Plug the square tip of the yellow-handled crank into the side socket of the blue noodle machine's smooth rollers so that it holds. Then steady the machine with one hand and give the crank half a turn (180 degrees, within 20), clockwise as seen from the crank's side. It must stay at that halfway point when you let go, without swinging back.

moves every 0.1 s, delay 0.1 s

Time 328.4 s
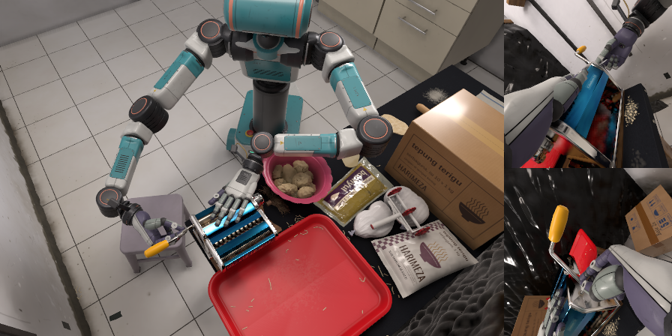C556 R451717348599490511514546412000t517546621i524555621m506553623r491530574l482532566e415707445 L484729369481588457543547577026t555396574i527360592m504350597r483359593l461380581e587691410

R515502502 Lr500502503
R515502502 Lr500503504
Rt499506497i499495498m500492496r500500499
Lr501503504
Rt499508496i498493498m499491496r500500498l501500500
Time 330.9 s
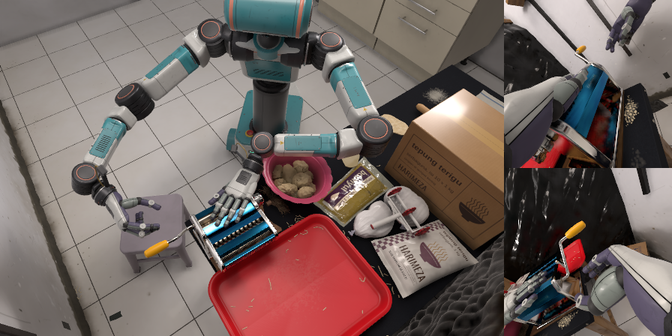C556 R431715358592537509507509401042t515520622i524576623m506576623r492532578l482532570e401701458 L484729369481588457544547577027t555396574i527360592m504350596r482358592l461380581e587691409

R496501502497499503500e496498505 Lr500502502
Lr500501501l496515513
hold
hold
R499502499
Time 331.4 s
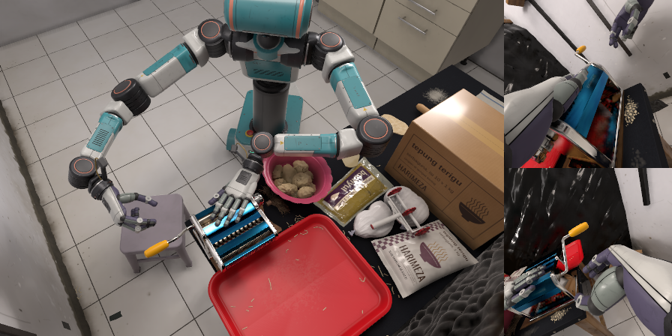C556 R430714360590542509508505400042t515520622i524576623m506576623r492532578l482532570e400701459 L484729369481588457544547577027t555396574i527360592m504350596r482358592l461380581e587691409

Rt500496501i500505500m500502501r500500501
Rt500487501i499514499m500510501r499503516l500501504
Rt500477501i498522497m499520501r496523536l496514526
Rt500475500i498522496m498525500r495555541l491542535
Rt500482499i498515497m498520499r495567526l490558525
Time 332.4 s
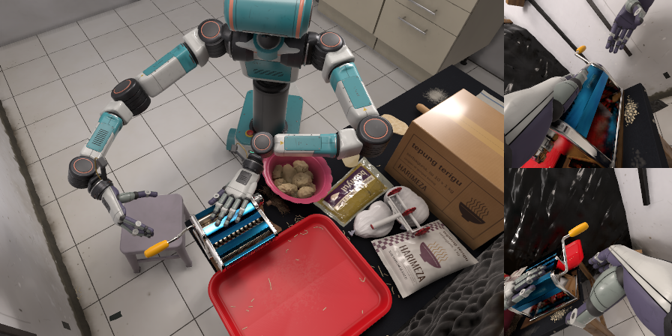C556 R429714360590542509508505400093t515490622i521603619m504605623r487604620l471598600e399701459 L484729369481588457544547577027t555396574i527360592m504350596r483358592l461380581e587691409

R503493492495499505500t500509500i500493502m500491500r500491500l501491504
R505489488492499509500t500510500i500491503m500489500r500490500l500491503 Lr500502503
R506485485490498511500t500510500i500490503m500489500r500489500l500491503
R507484484489497512500t500510500i500491502m500489500r500489500l500492502
R506484485489498512500t500510500i500491501m500489500r500489500l500498501 Lr500502502
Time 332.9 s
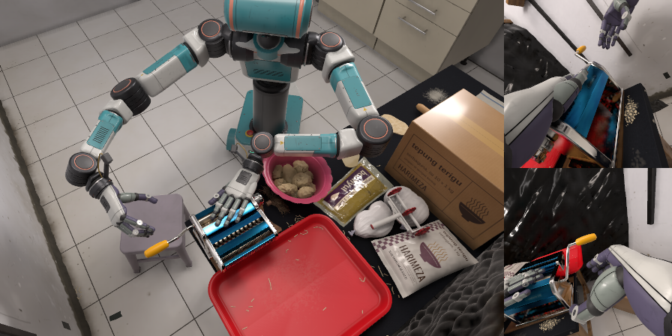C556 R432707354581558504512490401071t515504622i521590623m504590623r487589619l472584606e402696455 L484729369481588457544547577026t555396574i527360592m504350597r482358593l461380581e587691409

R506484485489498512500t500509500i500490501m500490500r500495500l500499500 Lr500501501
R506485485489498512500t500507500i500496500m500495500r500495500l500499500
R506485485489498512500t500506500i500497500m500496500r500496500 Lr501502502
R507484485489498512500t500500499l500501500
R507485484489498512500t500500499i500498500l500500501
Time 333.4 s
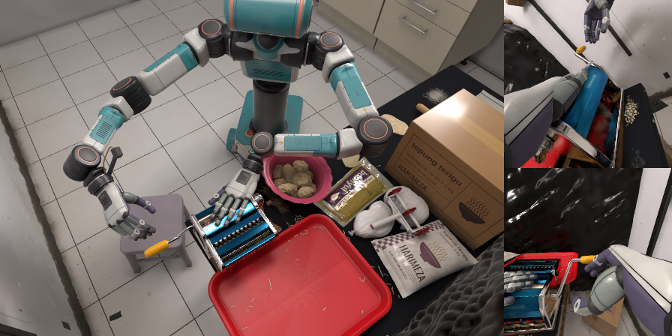C556 R435699347568573493519474405052t515515622i521582623m504580623r487581620l472582606e404691451 L484729369481588457544547577026t555396574i527360592m504350597r482359592l461380581e587691409

R506485485489497512500t500498500i500501500
R506485485489497512500t500509499i500496500m500497499 Lr500502503
R506486485488498512500t500499500i500501500m500500499e504487494 Lr500503503
R507489485489498512500t500501500e505489495 Lr500502503
R508493485489498512500t501510498i500496500m500498500 Lr500502502
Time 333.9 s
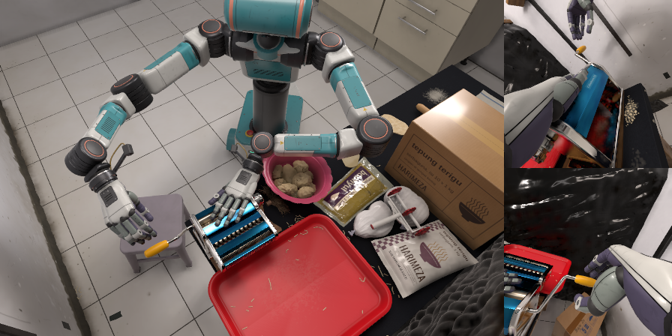C556 R438690339550584478531459414048t515517622i521580623m504578622r488580620l472582606e408685446 L484729369481588457544547577026t555396574i527360592m504350597r482359593l461380581e587691409

R510504484489498512500t500499501i500501500m500501501 Lm507528522
R511517483489498511500t500498501i500502500
R512530482491498510500t499494501i500501500
R512537482493499508500m500501500 Lr501502503
R511534484
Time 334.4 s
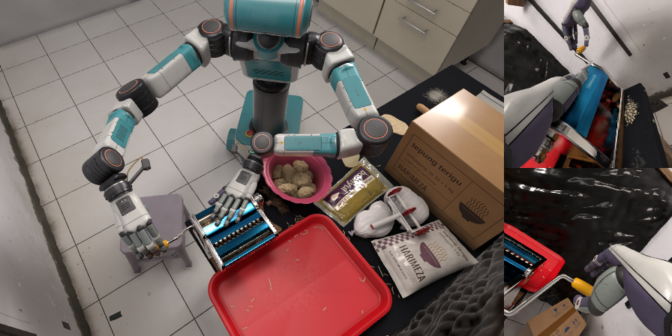C556 R443696330533587462544451425050t515516622i521581623m504579623r488580620l472582606e412687443 L484729369481588457544547577027t555396574i527360592m504350596r482359592l461380581e587691410

R508527488499500501500t500502500i500502500m500497500r500498500l500498500
R506518491t500506500i500499500m500493500r500494500l500495501
R503513494t500509500i500496500m500490500r500491500l500492501 Lr500501501
R502507496t500510500i500492500m500489500r500489500l500492501
Rt500509500i500493500m500489500r500489500l501490501
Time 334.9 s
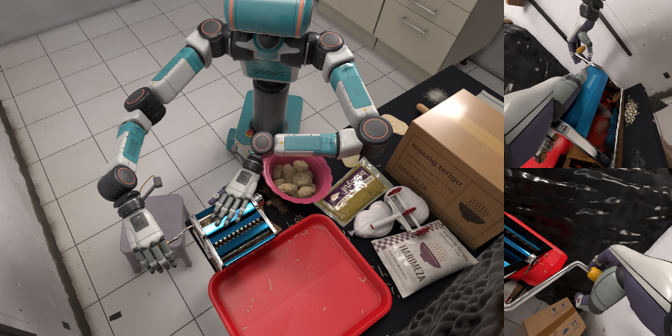C556 R447707325531586460546450426038t515522622i521578623m504572623r488573620l472576607e417693440 L484729369481588457544547577026t555396574i527360592m504350596r483358593l461380581e587691410

Rt500510500i500493500m500489500r500489500l501490500 Lr500502502
Rt500510500i500492500m500494500r500494500l500490500 Lm507529522
Rt500504500i500491500m500496500r500495500l500493500
Rt500504499i500491499
Rt500502500i500492499 Lr500502503
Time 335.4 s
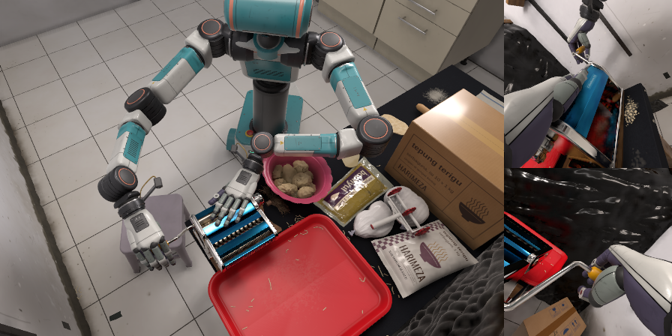C556 R447707325531586460546450426014t515534622i521566623m504560623r487561620l472562608e417693440 L484729369481588457544547577026t555396574i527360592m504350597r482359593l461380581e587691410

Rt500504498i500496499m500498499
Rt501513495i500493499m500496498 Lm507529523
Rt500501500i500499500m499500500 Lr500501501
R500503497t500501500i500499500m499500500 Lm507528522r501502502
R501505495499500499500t499493503m500502501l500501500 Lr501501501
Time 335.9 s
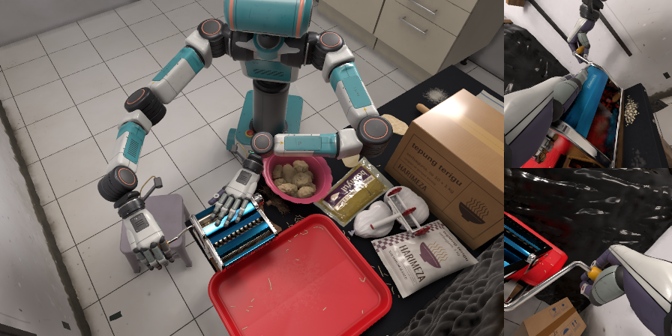C556 R447707325531586460546450426002t516541620i521558622m504557622r488560620l472561608e417693440 L484729369481588457544547577026t555396574i527360592m504350596r482358593l461380581e587691410

R504508492498500498500i500501500 Lr501502502l496516513
R507512487496500497500t500497501
R508514485494500497500
R507517486494500496500
R506518487494500496500 Ll496516514
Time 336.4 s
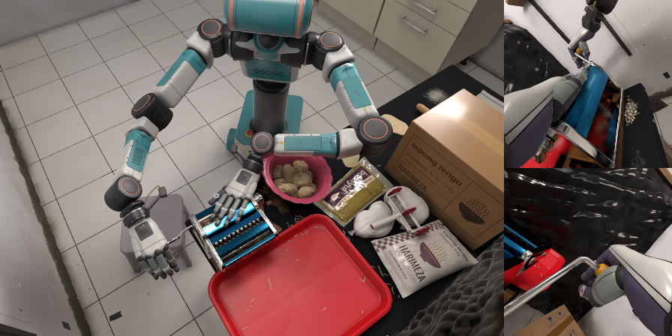C556 R450711320535581454543442431008t515536622i521559622m504559623r488560620l472562608e422697437 L484729369481588457544547577026t555396574i527360592m504350596r483359592l461380581e587691410

R505520489494500496500 Lr500502503
R504521492494500496500
R501523495494500496500
R499529498494500496500 Lr500501501
R497528499493501495500 Lr500502502
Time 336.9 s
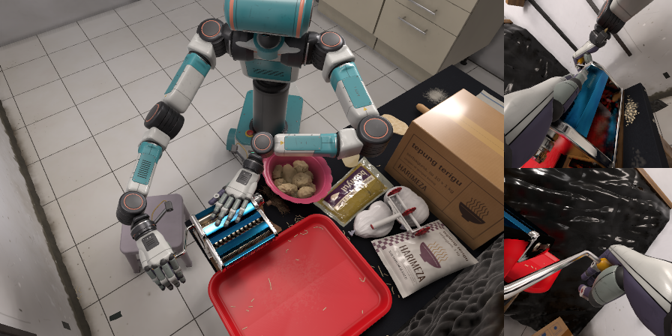C556 R454720316541573445539432438009t515536622i521561622m504559623r488560620l472562608e430703434 L484729369481588457544547577027t555396574i527360592m505350596r482358593l461380581e587691410

R495526503494501496500i500496499l499502500
R492529507497501498500i500493499
R492529509499500500500i500492498 Lm505528522r500502502
R491526511499500501500i499491498e490516512 L504530500
R490523511500501500500i499493498l502498499e487516514 Lm504528522
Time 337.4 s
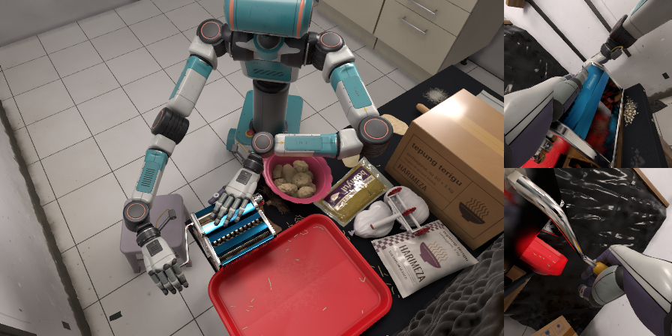C556 R452732317542571444537430440008t515536622i521559622m504559623r488560620l471564608e433710435 L484729369480588457544547576026t555396574i527360592m506350597r482359593l461380581e588691410

R493521510501500501500i500500501l501498500e489514512 Ll496516513
R493519511502500501500i500503501l501498500 L503530500
R491517513503500501500 Lm504527522r500502503
R490516515
R490514516 Lr500502502
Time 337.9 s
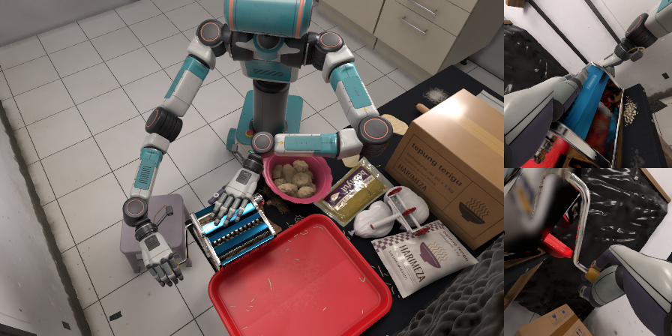C556 R447741325540573445539432437008t515536622i521559622m504559623r488560620l472562608e426717443 L484729369480588457544547576026t555396574i527360592m506350597r482359593l461380581e588691410

R489512516 Lm503527522r501501501
R489509517 Ll495516513
R488507518499500499500
R488504518
R488502517i501499500 Lm503527522
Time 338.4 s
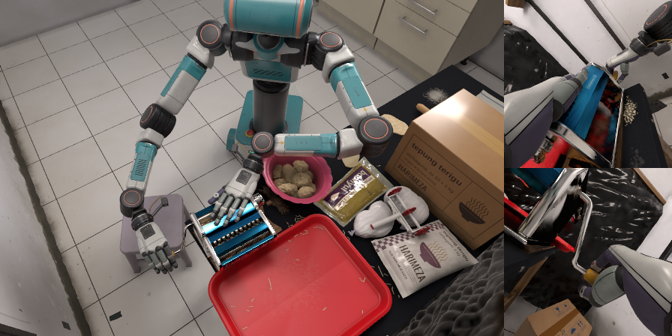C556 R441745335541573444538431438008t515536622i521560622m504559623r488560620l472562608e417724454 L484729369480588457544547576026t555396574i527360592m505350597r482359593l461380581e588691410

R488498517499499499500
R489496517
R489495517 L504530500
R490493515499500499500e485497517
R492493511i499499500
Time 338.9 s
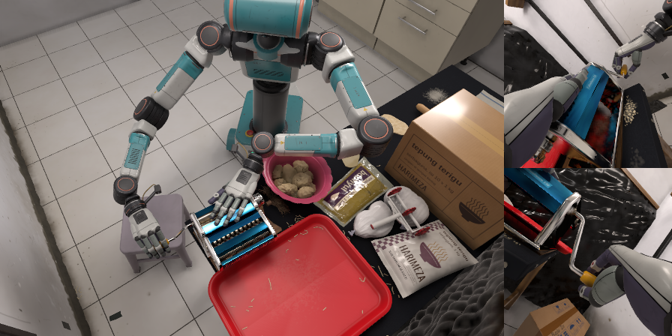C556 R434741346542571443538430440009t515536622i522559622m504559623r488560620l472562608e408725466 L484729369480588457545547576026t555396574i527360592m505350597r482359593l461380581e588691410

R495496507
R497499502 Lm503528522l496515513
R499500499
hold
Rt500503500 Lm502528522l496514513
Rt500501499i500502500m500503500r500502500l499504500
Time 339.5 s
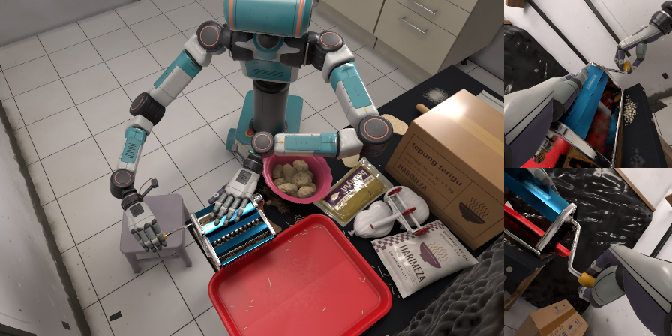C556 R433739348542571443537429440010t515534622i521559622m504559623r488560620l472562608e406725468 L484729369480588457544547576026t555396574i527360592m505350597r482359593l461380581e588691410

Rt500497499i500506501m500506500r500506500l500505500
Rt500493499i500509501m500509500r500509500l500510500 Ll496513512
Rt500488499i500511501m500510500r500510500l501508500
Rt500486499i500511500m500511500r500511500l501509499
Rt500488500i500511500m500511500r500511500l500509499
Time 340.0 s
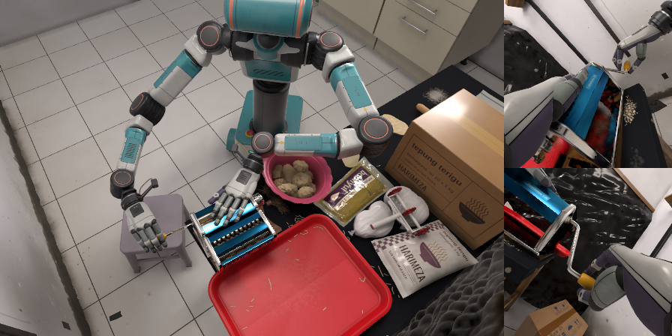C556 R433739348542570443537429440025t515528622i521567623m504567623r487568620l472570608e406725468 L484729369480588457544547576026t555396574i527360592m505350596r482359593l461380581e588691410

Rt500490501i500511500m500511500r500511500l500509499 Ll496513511
Rt500494501i500507500l500508498
Rl500505499 Ll496513512
Rt500499500 Ll496514512
hold
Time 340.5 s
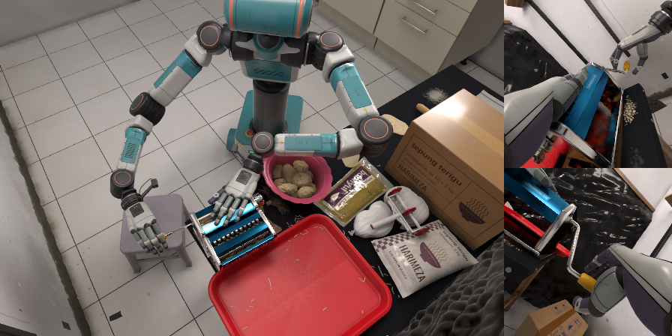C556 R433739348542571443537429440053t515514622i521581623m504582623r487582620l473583606e406725468 L484729369480588457545547576027t555396574i527360592m505350596r482358592l461380581e588691410

Lm502528523
hold
Lm502527522
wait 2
Lm502528523r501502502
hold
R499501500 L503528499
R495494505 L503520498r501502503
R490486512 L504509497r501503503
R485475519 L506493497r501502502l496514512
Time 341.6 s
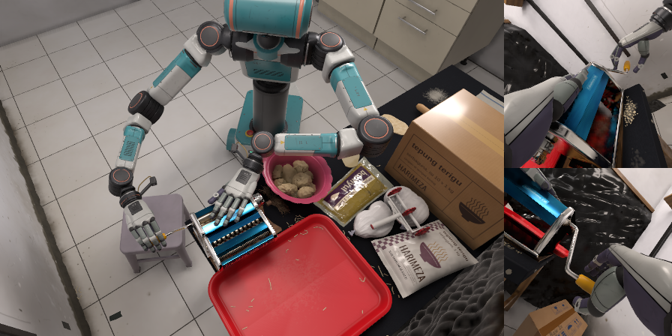C556 R431736351542571443537429440053t515514622i521581623m504582623r487582620l473583606e402723471 L484727369481589459545546577025t555396574i527360592m505353600r483360595l461383584e588690409

R483466523 L509479497m501526519r500499499l496511509e506476500
R484460523 L513469500m499520514r499498498l496508506e509472501
R486460520 L514465503m498513507r499498498l500501501e512475503
R489469515 L511469504m498489492l503492494
R493477511 L508478503m499477483l503489491
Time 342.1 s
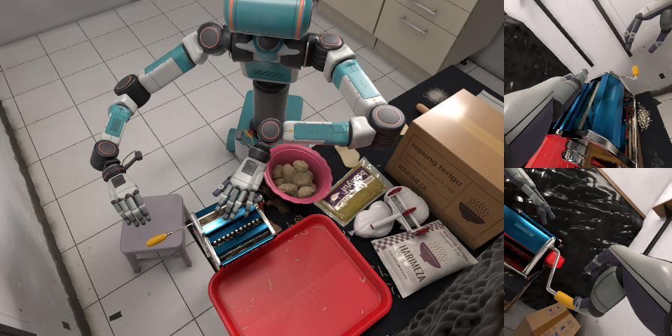C556 R423717361542571443537429440053t515514622i521581623m504582623r487582620l473583606e393714481 L489713370482592466544539581013t555396574i527360592m506377618r482359593l458393593e592680410

R496490505 L504490501m499477482l502491492
Ll501493493
L500501500m499494493l500496495
R501501500
Lm500498498
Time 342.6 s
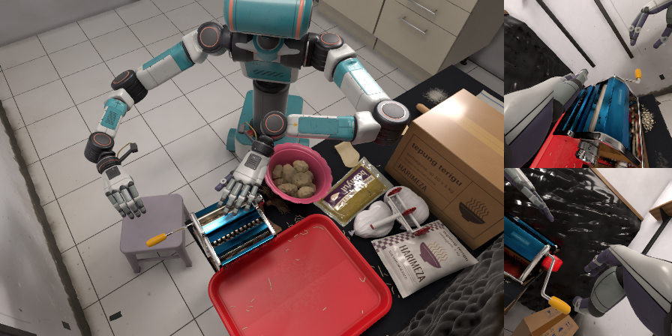C556 R421713363542571443537429440053t515514622i521581623m504582623r487582620l473583606e391711483 L491708370482593467544538581026t555396574i527360592m504352598r482359593l460381582e594677411

hold
R500501501 L500502500
R500500502
L500502500
R500500501
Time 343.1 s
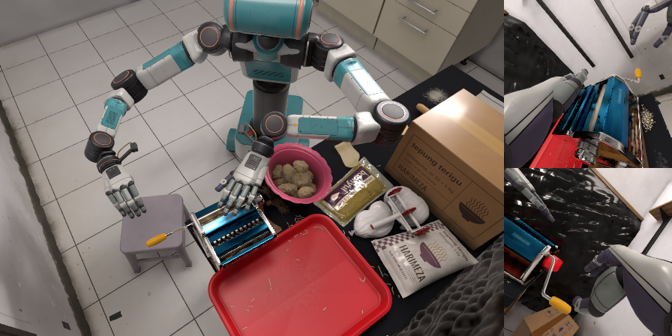C556 R421713364542571443537429440053t515514622i521581623m504582623r487582620l473583606e390711483 L491709370482593467544538581026t555396574i527360592m504350597r482359593l460380581e594677411

hold
hold
hold
hold
hold
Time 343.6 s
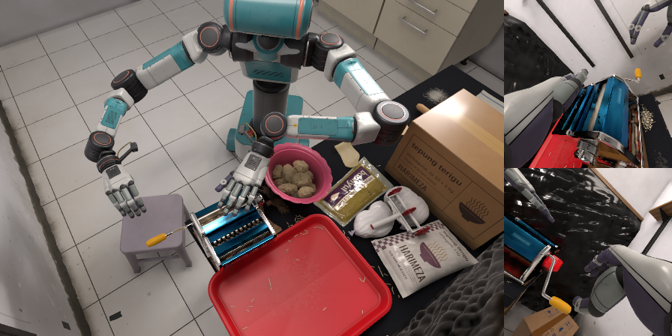C556 R421713364542571443537429440053t515514622i521581623m504582623r487582620l473583606e390711483 L491709370482593467544538581026t555396574i527360592m504350597r482359593l460380581e594677411

hold
hold
hold
hold
hold
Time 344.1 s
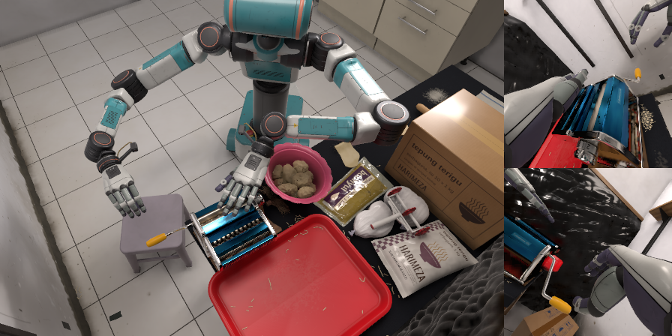C556 R421713364542571443537429440053t515514622i521581623m504582623r487582620l473583606e390711483 L491709370482593467544538581026t555396574i527360592m504350597r482359593l460380581e594677411

done
